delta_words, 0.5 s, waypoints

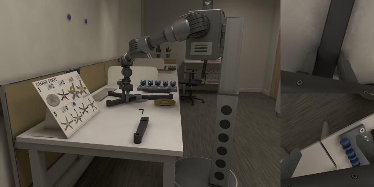R 484 121 1954, 0 100 0, -43 0 -90, 110. L -113 401 1463, -6 100 -6, -68 0 73, 37. Base. Camera 429, 0 24 97, 100 0 0

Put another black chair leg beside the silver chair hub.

R near 1 L down 8 tipaway 0 open 13 B500500500
